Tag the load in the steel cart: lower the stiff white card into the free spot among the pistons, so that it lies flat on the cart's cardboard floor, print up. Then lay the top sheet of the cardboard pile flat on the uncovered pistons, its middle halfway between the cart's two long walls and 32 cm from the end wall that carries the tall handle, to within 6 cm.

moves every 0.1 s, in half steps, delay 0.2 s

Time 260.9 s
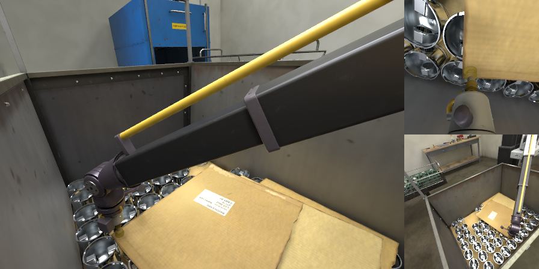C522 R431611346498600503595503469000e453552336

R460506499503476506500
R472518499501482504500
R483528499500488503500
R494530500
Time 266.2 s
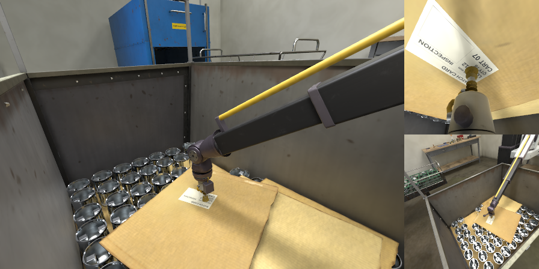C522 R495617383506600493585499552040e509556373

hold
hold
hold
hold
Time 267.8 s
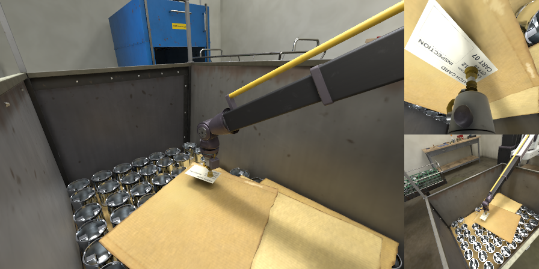C522 R502604406499600500588501547000e518544390

R534498616507510504500
R534498613505510506500
R533500611505510506500
R533512609505508506500
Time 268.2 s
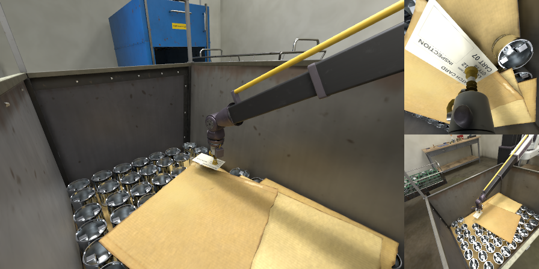C522 R508603427496600505591502542000e525544408

R528530597507506504500
R520558571506504503500
R513582543
R505596517501502501500
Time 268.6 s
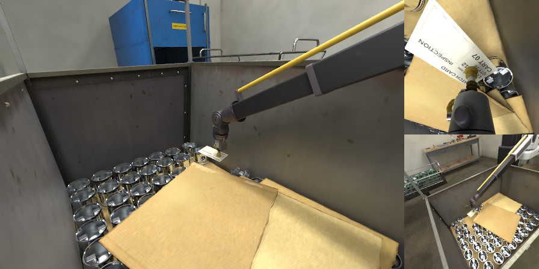C522 R513608445493599508592504538000e530549424

R500598506
R500598500
R500594500
R501578499
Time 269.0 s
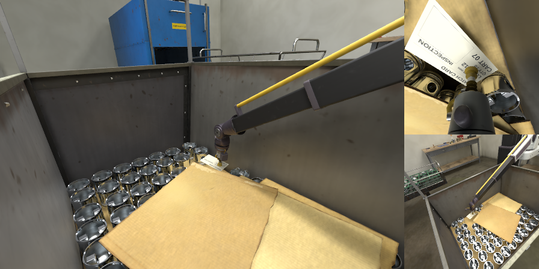C522 R514626448492599509593504537000e531566426

R500556500
R500528500
hold
hold
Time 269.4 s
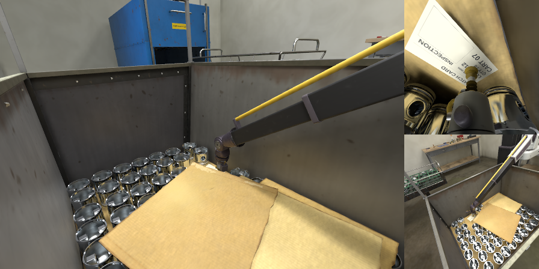C522 R514638448492599509593504537000e530577426

hold
R500500500
R500504500
R500510500499500499500
R500516500500500497500
R499520499
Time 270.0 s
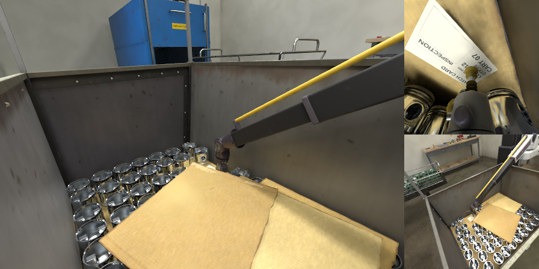C522 R514639448492599509593504537000e530578426

R499516499
hold
R500504500500500500530
hold
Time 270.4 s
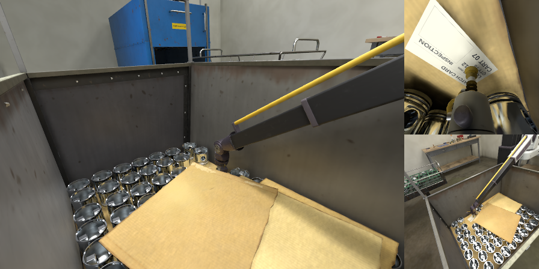C522 R514642447493599509593503537000e530580427

hold
hold
hold
hold
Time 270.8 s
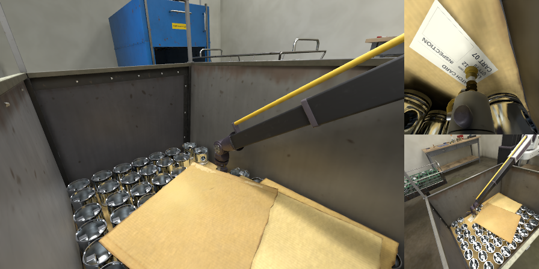C522 R514642447494599509593503537040e530580427

R500492500
R500476500
R500450500
R500424500
R500404500
